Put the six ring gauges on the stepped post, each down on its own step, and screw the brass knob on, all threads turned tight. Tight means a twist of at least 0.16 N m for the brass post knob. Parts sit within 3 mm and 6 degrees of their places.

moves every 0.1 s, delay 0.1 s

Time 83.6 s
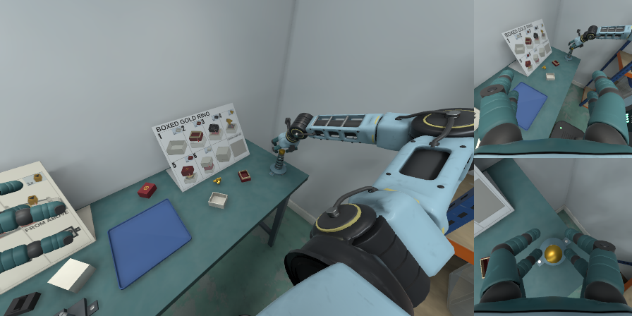C538 R554607403496582557600500507036t519474631i519526631m481527631r481473631e594539310 L436542277543539581590483461112t519566631i519434631m481434631r481566631e394590205

R500504497481500499500
R500506493480500498500
R500506490480500498500
R501505488480500498500
R501503488480500498500
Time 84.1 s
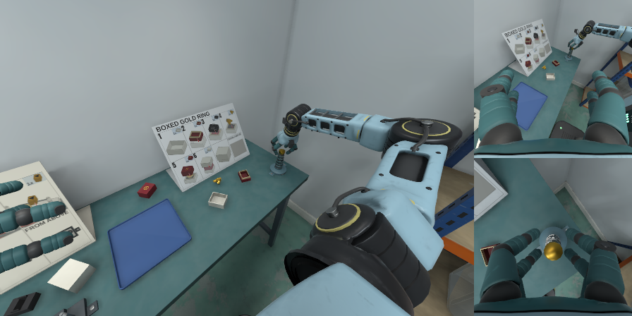C538 R554610401498595532600500507037t519474631i519526631m481527631r481473631e590548316 L436542277543539581590483461112t519566631i519434631m481434631r481566631e394590205

R501502487480500498500
R501501487480500498500
R501501488481500498500
R500500491487500499500
hold
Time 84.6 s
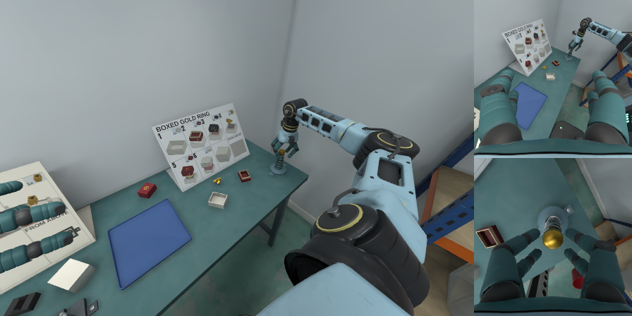C538 R555611395499600502600501508037t519474631i519526631m481527631r481473631e584559323 L436542277543539581590483461112t519566631i519434631m481434631r481566631e394590205

hold
hold
hold
hold
R500499499500502499500t500512500i500488500m500488500r500511500
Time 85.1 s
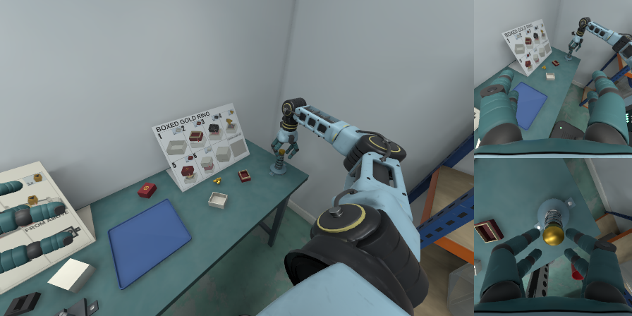C538 R554611395500600500600500507037t519474631i519526631m481527631r481473631e583560324 L436542277543539581590483461112t519566631i519434631m481434631r481566631e394590205

R500499498500503500500
R499499498500508500500m500489500r500511500
R498499498500514500500t500500498i500496498m500498498r500501499
R496499499500526500500t500504497i500490496m500495497r500504498
R494499500500539500500t500509495i500484493m500490494r500509495
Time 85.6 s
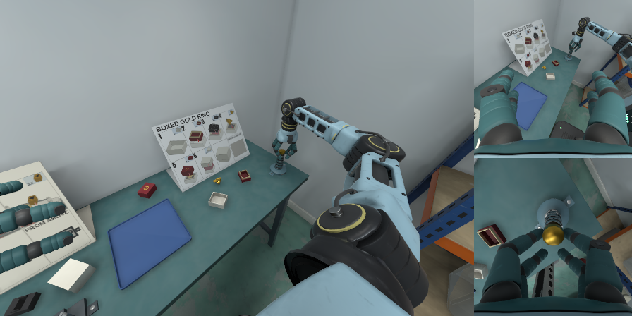C538 R554611395500600500599500486025t519479631i519521631m481514629r481484630e582561324 L436542277543539581590483461112t519566631i519434631m481434631r481566631e394590205

R491499501500552500500i500485494
R491498502500561500500t500512497i500483494m500491497r500509497
R491498504500566500500
R492498506501568500500t500511497m500498500e488506508
R494498508501569500500e487506508
